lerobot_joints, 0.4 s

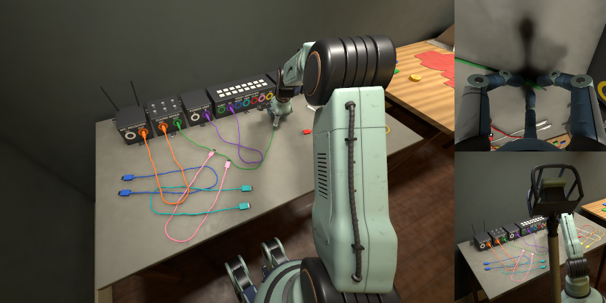R joints 26 34 83 1 39 15, 540 -287 8, 19 -16 -97, 73 -64 25, 25, tips 0 -21 131, 18 10 132, -17 10 133. Torso joints 166. Base. Camera 48 180 589, 56 -25 -79, -41 -91 0
{"j1.pos": 25.8, "j2.pos": 34.4, "j3.pos": 83.1, "j4.pos": 1.5, "j5.pos": 38.7, "j6.pos": 15.2, "grip.pos": 18, "thumb_x.pos": 0.0, "thumb_y.pos": -21.2, "thumb_z.pos": 131.5, "index_x.pos": 17.7, "index_y.pos": 10.3, "index_z.pos": 132.5, "middle_x.pos": -16.9, "middle_y.pos": 10.1, "middle_z.pos": 132.5, "t1.pos": 166.0, "forward.pos": 0.0, "left.pos": 0.0, "turn_left.pos": 0.0}

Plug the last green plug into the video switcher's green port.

{"j1.pos": 28.3, "j2.pos": 30.7, "j3.pos": 83.3, "j4.pos": 5.5, "j5.pos": 42.2, "j6.pos": 3.0, "grip.pos": 18, "thumb_x.pos": 0.0, "thumb_y.pos": -22.0, "thumb_z.pos": 133.6, "index_x.pos": 17.1, "index_y.pos": 9.6, "index_z.pos": 132.1, "middle_x.pos": -16.9, "middle_y.pos": 10.1, "middle_z.pos": 132.5, "t1.pos": 166.0, "forward.pos": 0.0, "left.pos": 0.0, "turn_left.pos": 0.0}
